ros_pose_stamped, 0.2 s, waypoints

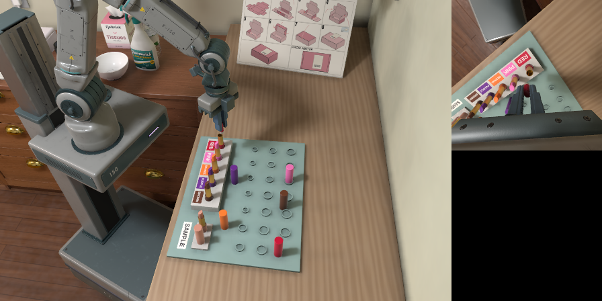R 440 142 136, 1 -1 -100, 18 98 -1, 11. Camera 927 -548 912, -39 57 -72, 86 51 -6
pose: {position: {x: 0.4397, y: 0.1420, z: 0.1356}, orientation: {x: 0.091, y: 0.996, z: -0.003, w: 0.003}}
gripper: {position: 0.0106}

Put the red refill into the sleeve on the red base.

pose: {position: {x: 0.4261, y: 0.1519, z: 0.1240}, orientation: {x: 0.177, y: 0.984, z: -0.004, w: 0.001}}
gripper: {position: 0.0094}
